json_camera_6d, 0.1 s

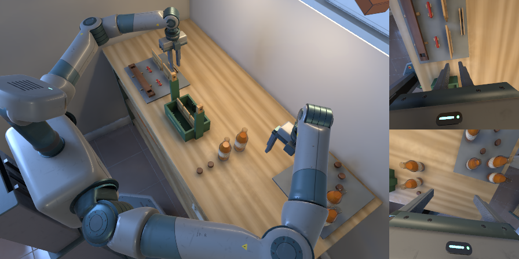R 311 117 846, -1 56 83, 63 65 -43, 128. L -102 -338 1263, 0 56 83, 85 -44 30, 28. Base. Camera 1034, 0 -56 -83
{"right": {"position": [0.311, 0.117, 0.846], "rotation": [0.779, -0.518, 0.353, 0.627, 0.649, -0.432], "gripper": 0.128}, "left": {"position": [-0.102, -0.338, 1.263], "rotation": [-0.528, -0.704, 0.474, 0.849, -0.435, 0.300], "gripper": 0.028}, "base": [0.000, 0.000, 0.000]}

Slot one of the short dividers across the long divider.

{"right": {"position": [0.311, 0.116, 0.846], "rotation": [0.779, -0.518, 0.353, 0.627, 0.648, -0.433], "gripper": 0.128}, "left": {"position": [-0.133, -0.355, 1.297], "rotation": [-0.529, -0.707, 0.469, 0.849, -0.436, 0.299], "gripper": 0.028}, "base": [0.000, 0.000, 0.001]}
